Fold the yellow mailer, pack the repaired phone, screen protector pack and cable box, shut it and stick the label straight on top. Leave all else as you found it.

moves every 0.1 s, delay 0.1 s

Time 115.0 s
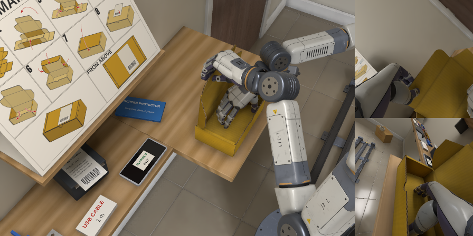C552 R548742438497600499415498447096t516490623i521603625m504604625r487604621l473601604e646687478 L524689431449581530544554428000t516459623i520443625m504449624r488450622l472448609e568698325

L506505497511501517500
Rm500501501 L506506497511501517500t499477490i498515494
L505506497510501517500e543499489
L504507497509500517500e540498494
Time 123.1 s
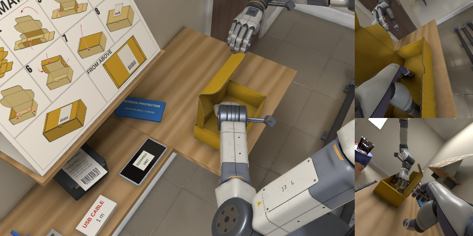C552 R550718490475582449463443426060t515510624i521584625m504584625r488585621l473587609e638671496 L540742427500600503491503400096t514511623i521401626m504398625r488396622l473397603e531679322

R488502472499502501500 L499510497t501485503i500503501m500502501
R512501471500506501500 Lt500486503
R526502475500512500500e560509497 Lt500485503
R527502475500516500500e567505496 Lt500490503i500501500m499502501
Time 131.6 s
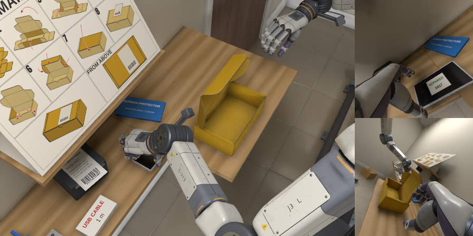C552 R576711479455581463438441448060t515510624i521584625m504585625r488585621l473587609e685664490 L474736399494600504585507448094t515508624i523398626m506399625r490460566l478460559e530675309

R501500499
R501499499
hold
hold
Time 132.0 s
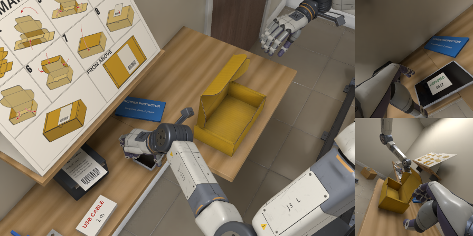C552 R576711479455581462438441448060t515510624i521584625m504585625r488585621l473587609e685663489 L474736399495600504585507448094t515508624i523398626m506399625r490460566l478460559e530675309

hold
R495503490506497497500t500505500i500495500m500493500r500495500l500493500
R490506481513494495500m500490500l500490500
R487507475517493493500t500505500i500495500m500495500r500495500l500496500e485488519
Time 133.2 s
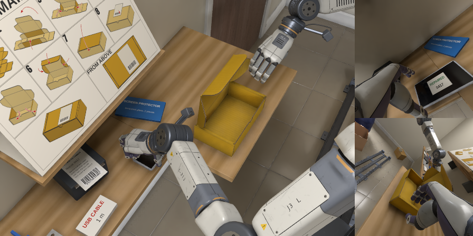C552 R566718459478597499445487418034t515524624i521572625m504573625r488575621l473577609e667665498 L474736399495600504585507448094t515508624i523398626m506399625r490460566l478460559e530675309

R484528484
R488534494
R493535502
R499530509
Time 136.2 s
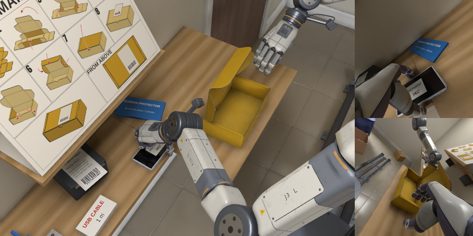C552 R574717472479597489442479422059t515510624i521584626m504584626r488584621l473586609e673656501 L483743412499600501584502446083t515500624i523403625m506403625r490460566l478460559e533681320

R518488536483506502500 Lt500494500i501505500m500506500
R513491524488504501500 Lt500494500
Lt500499501i500504500m500506501
Li500505500m500506501
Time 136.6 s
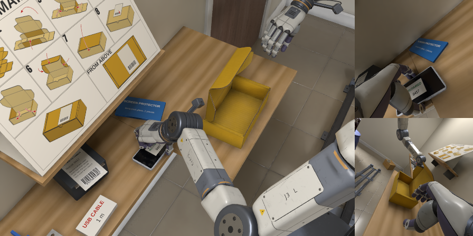C552 R580713483475593472437463432060t515509624i521584626m504585626r488585621l473587610e679651501 L483743412499600501584502446072t515495624i524409625m506407625r490460566l478460559e533681320

Lt500501500
Lt500502500i500499500m500505500
Lt500503500i500499500m500505500
L501501498t500502500
L501494499m500505500
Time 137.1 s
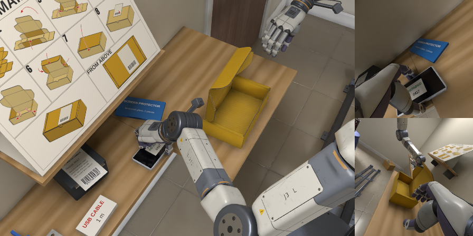C552 R580713483475593472437463432060t515509624i521584626m504585626r488585621l473587610e680651501 L483743412499600501584502446072t515497625i524410625m506410625r490460566l478460559e533681321

L501486499t501497500i500502500m500502500
L500479500t501489500i499505500m500504499r500499498l501500498
L500479500t501482500i499509500m500506499r500500497
L501486500t501482499i499509500m500508499r500500497l501500497
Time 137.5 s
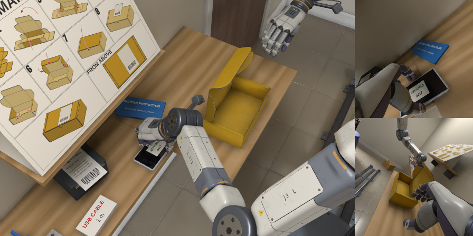C552 R580713483475593472437463432060t515509624i521584626m504585626r488585621l473587610e680651501 L483738411499600501585501447067t515495625i524412625m506414625r490460566l478460559e532680319

Lt499498500i501505500m500505501r500500502l500501502
Lt499498500i501505500m500504501
Lt499498500i501505500m500504501
Lt500497500i500505500m500505500
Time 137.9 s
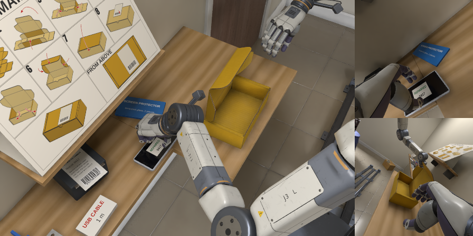C552 R580713483475593472437463432060t515509624i521584626m504585626r488585621l473587610e680651501 L484735411499600501584501447048t515483625i524420625m506421625r490460565l479461559e531679319

Lt500496500i500505500m500505500
Lt500496500i500505500m500505500
Lt500496500i500505500m500505500
Lt500495500i500505500m500505500
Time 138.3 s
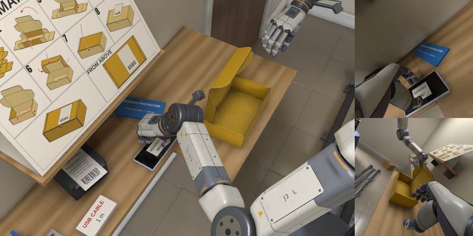C552 R580713483475593472437463432060t515509624i521584626m504585626r488585621l473587610e680651501 L484735411499600501584501447037t515479625i524427625m506427625r490459566l479461560e531679319

Lt500495500i500505500m500505500
Lt500495500i500505500m500505500
Lt500495500i500506500m500505500
Lt500495500i500506500m500505500
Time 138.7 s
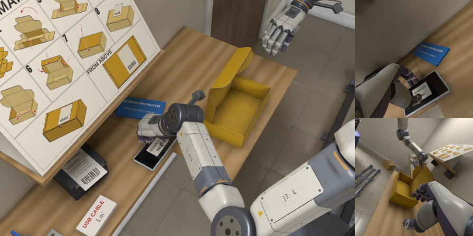C552 R580713483475593472437463432060t515509624i521584626m504585626r488585621l473587610e680651501 L483735411499600501584501447025t515473625i524433626m506433625r490459566l479461560e531679319

Lt500495500i500506500m500505500
Lt500495500i500506500m500505500
Lt500495500i500506500m500505500
Lt500495500i500506500m500505500
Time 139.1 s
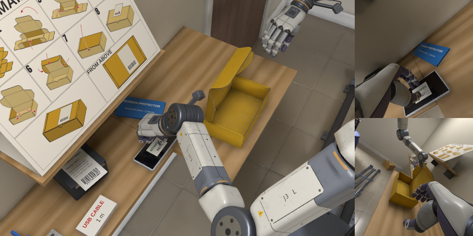C552 R580713483475593472437463432060t515509624i521584626m504585626r488585621l473587610e680651501 L483735411499600501584501447012t515467625i524440626m506439625r490459566l479461560e531679319

Lt500495500i500506500m500505500
Lt500494500i500506500m500505500
Lt500508500i500492500m500492500
Lt500521500i500478500m500478500
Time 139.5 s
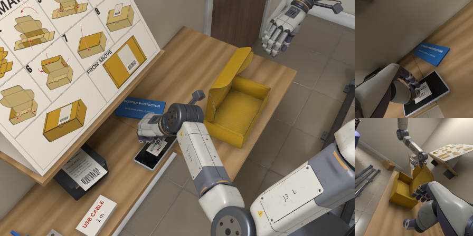C552 R580713483475593472437463432060t515509624i521584626m504585626r488585621l473587610e680651501 L483735411499600501584501447000t515461625i524447626m506445626r490459566l479461560e531679319

Lt500533499i502465500m500471500
Lt500538500i501462500m500463500
Li499473499m500473500
Lt500516499i498485498m500483499
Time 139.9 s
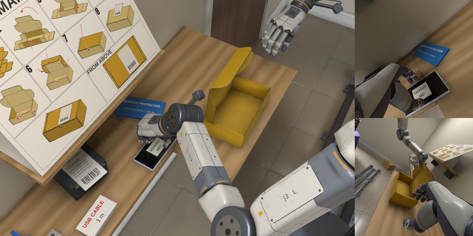C552 R580713483475593472437463432060t515509624i521584626m504585626r488585621l473587610e680651501 L483735411499600501584501447060t515491625i526415627m506417626r490459566l479461560e531679319

hold
hold
L500502500
L501508499500499500500
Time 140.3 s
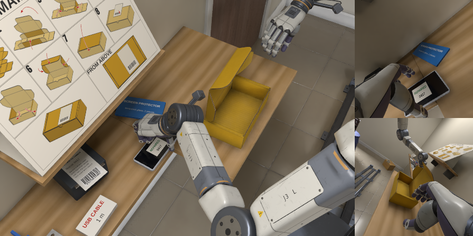C552 R580713483475593472437463432060t515509624i521584626m504585626r488585621l473587610e680651501 L483735411499600501584501447092t515506624i524400625m506400625r490459566l479461560e531679319

L501513499500498500500e502502502
L501515499500498500500
L500514500
L501514500
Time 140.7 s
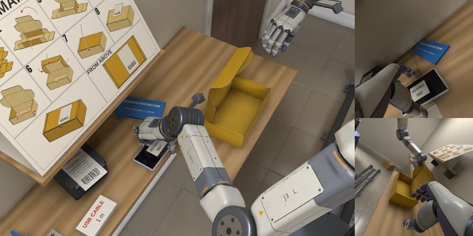C552 R580713483475593472437463432060t515509624i521584626m504585626r488585621l473587610e680651501 L484739411499600501585501448092t515507624i524400625m506400625r490459566l479461560e532680319

L501511500
L500506500
hold
hold
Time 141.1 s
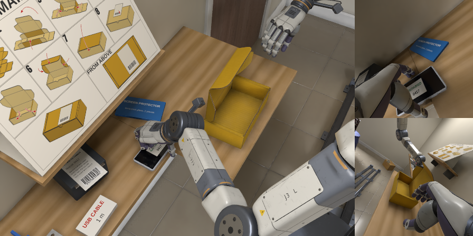C552 R580713483475593472437463432060t515509624i521584626m504585626r488585621l473587610e680651501 L484743411499600501586501448092t515507624i524400625m506400625r490459566l479461560e533681320

Lt500495500i500506500m500506500
hold
Lt500495500i500506500
Lt499496500i500506500m500506501
Lt499495500i500506500m500506501
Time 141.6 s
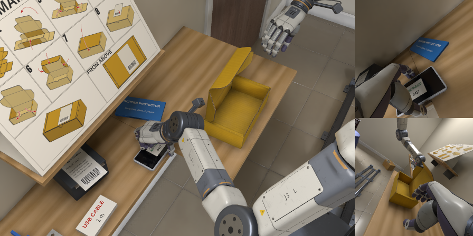C552 R580713483475593472437463432060t515509624i521584626m504585626r488585621l473587610e680651501 L484743411499600501586502448082t516501624i524406625m506403625r490459566l479461560e533681320

Lt500495500i500506500
Lt500496500i500506500m500505500
Lt500496500i500501500m500505500
L501502499t500501500m500505500
Lm500505500
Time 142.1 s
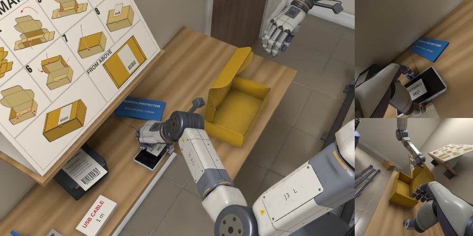C552 R580713483475593472437463432060t515509624i521584626m504585626r488585621l473587610e680651501 L484743411499600501586502448072t515497624i524412625m506408625r490459566l479461560e533681320

Lm500505500
Lm500505500
Lm500505500
hold
Lm500505500
Lt500498500i500502500m500501500
Lt500491500i500505500m500504500r500500498l500499498
Lt501484500i500509500m500507500r500500497l501500497
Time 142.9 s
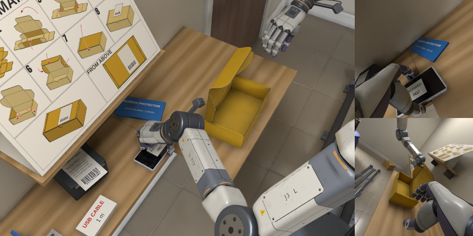C552 R580713483475593472437463432060t515509624i521584626m504585626r488585621l473587610e680651501 L484743411499600501586502448071t515498624i524412625m506412625r490459566l479461560e533681320

Lt501482500i499510500m500509500
Lt501482499i499511500m500511499r500500497l501499497
Lr500500497l501500497
Lt501482499
Lr500500497l500500498
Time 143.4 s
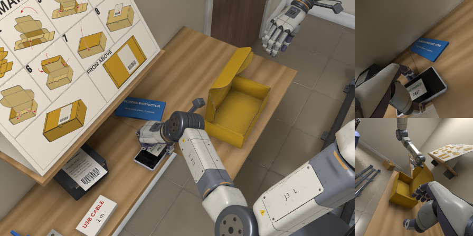C552 R580713483475593472437463432060t515509624i521584626m504585626r488585621l473587610e680651501 L484743411499600501586502448067t515495624i524413625m507413625r490460562l479460556e533681320

hold
Lr500500497l500500498
hold
L500496499r500499498l500499498
L501488499
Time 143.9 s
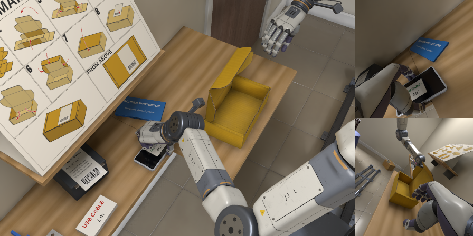C552 R580713483475593472437463432060t515509624i521584626m504585626r488585621l473587610e680651501 L484743411499600501586502448067t515495624i524414625m507413625r491460558l479461553e533681320

L501481499
L501477500r499499499l500499499
L501483500
hold
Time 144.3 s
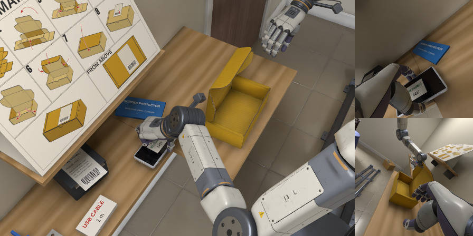C552 R580713483475593472437463432060t515509624i521584626m504585626r488585621l473587610e680651501 L484736411499600501586501448067t515496624i524414625m507414625r490459557l478459551e532680319

L500498500r500499499l500499500
L500499500
hold
L506497497
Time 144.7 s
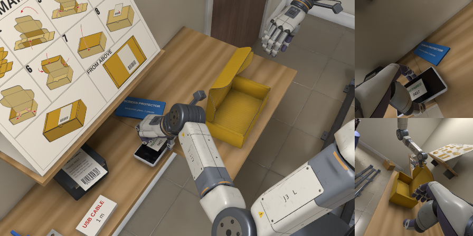C552 R580713483475593472437463432060t515509624i521584626m504585626r488585621l473587610e680651501 L484735411499600501586501448067t515496624i524414625m507414625r490458556l478458551e531679318

L524493488501499501500
L543488479502498502500e516501468
L554485474502498503500e520500462
L556483472502499503500e521499463
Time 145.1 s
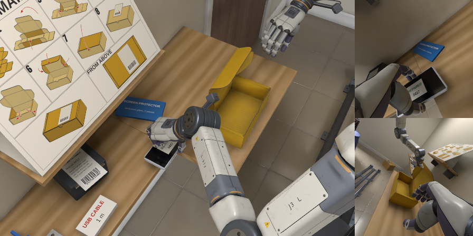C552 R579713483475593472437463432060t515509624i521584626m504585626r488585621l473587610e680651501 L495732406497600503586504450067t515496624i524414625m507414625r490458556l478458551e535680312

L556484473502499503500e523499465
L555485474502499503500e523498468
L556485475501499503500e524498471
L555486483501499503500e524502481
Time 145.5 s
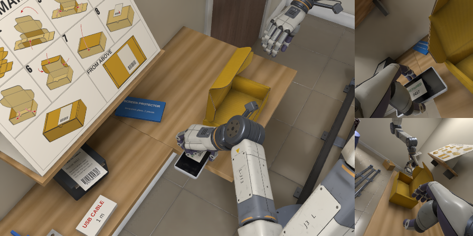C552 R580713483475593472437463432060t515509624i521584626m504585626r488585621l473587610e680651501 L516726395493600506587509451067t515496624i524414625m507414625r490458556l478458551e543679298

L552489502501499502500e523515504
L547492524501499501500e522528527
L540495543e521536548
L534497552e519533558
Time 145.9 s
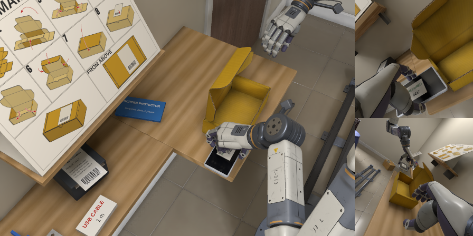C552 R580713483475593472437463432060t515509624i521584626m504585626r488585621l473587610e680651501 L535722398490599507587512453067t515496624i524414625m507414625r490458556l478458551e552684297

L531498556e517528563
L528498555e516522562
R500500500 L521499554e513516560
L513500554e510510557
